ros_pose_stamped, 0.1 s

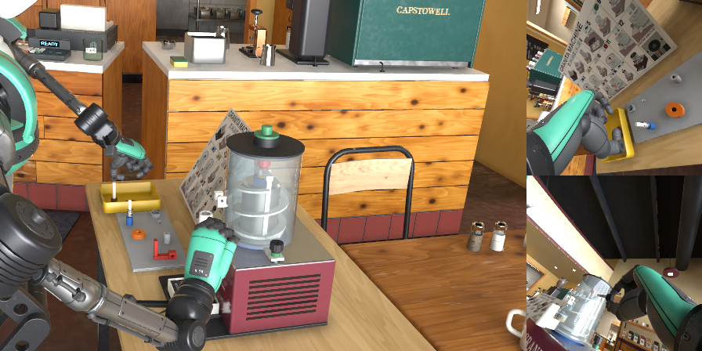R 414 -231 273, 55 82 -14, 8 11 99, 2, tips 15 36 124, 16 60 125, 7 45 62, -10 43 56, -22 42 51. L 345 382 137, -1 30 -95, -98 -19 -5, 17, tips 16 -24 106, 17 -70 108, 6 -43 74, -10 -40 66, -21 -39 60. Base. Camera 117 -1238 790, 32 88 -36, 95 -32 8
right_pose: {position: {x: 0.4143, y: -0.2305, z: 0.2731}, orientation: {x: 0.220, y: 0.721, z: 0.630, w: 0.188}}
right_gripper: {position: 0.0023}
right_thumb: {thumb_x: 0.0154, thumb_y: 0.0356, thumb_z: 0.1238}
right_index: {index_x: 0.0155, index_y: 0.0604, index_z: 0.1253}
right_middle: {middle_x: 0.0067, middle_y: 0.0454, middle_z: 0.0622}
right_ring: {ring_x: -0.0101, ring_y: 0.0432, ring_z: 0.0557}
right_little: {little_x: -0.0219, little_y: 0.0417, little_z: 0.0507}
left_pose: {position: {x: 0.3446, y: 0.3816, z: 0.1372}, orientation: {x: -0.765, y: 0.625, z: 0.102, w: 0.115}}
left_gripper: {position: 0.0173}
left_thumb: {thumb_x: 0.0164, thumb_y: -0.0242, thumb_z: 0.1062}
left_index: {index_x: 0.0169, index_y: -0.0697, index_z: 0.1078}
left_middle: {middle_x: 0.0064, middle_y: -0.0434, middle_z: 0.0741}
left_ring: {ring_x: -0.0097, ring_y: -0.0402, ring_z: 0.0663}
left_little: {little_x: -0.0211, little_y: -0.0394, little_z: 0.0595}
base: {forward: 0.0000, left: 0.0000, turn_left: 0.000}

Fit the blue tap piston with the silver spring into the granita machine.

right_pose: {position: {x: 0.4142, y: -0.2306, z: 0.2732}, orientation: {x: 0.220, y: 0.721, z: 0.630, w: 0.188}}
right_gripper: {position: 0.0000}
right_thumb: {thumb_x: 0.0165, thumb_y: 0.0472, thumb_z: 0.1199}
right_index: {index_x: 0.0177, index_y: 0.0477, index_z: 0.1208}
right_middle: {middle_x: 0.0066, middle_y: 0.0455, middle_z: 0.0622}
right_ring: {ring_x: -0.0102, ring_y: 0.0435, ring_z: 0.0555}
right_little: {little_x: -0.0215, little_y: 0.0417, little_z: 0.0507}
left_pose: {position: {x: 0.3454, y: 0.3813, z: 0.1361}, orientation: {x: -0.815, y: 0.562, z: 0.110, w: 0.094}}
left_gripper: {position: 0.0178}
left_thumb: {thumb_x: 0.0164, thumb_y: -0.0243, thumb_z: 0.1062}
left_index: {index_x: 0.0169, index_y: -0.0691, index_z: 0.1077}
left_middle: {middle_x: 0.0064, middle_y: -0.0434, middle_z: 0.0742}
left_ring: {ring_x: -0.0097, ring_y: -0.0402, ring_z: 0.0664}
left_little: {little_x: -0.0216, little_y: -0.0398, little_z: 0.0592}
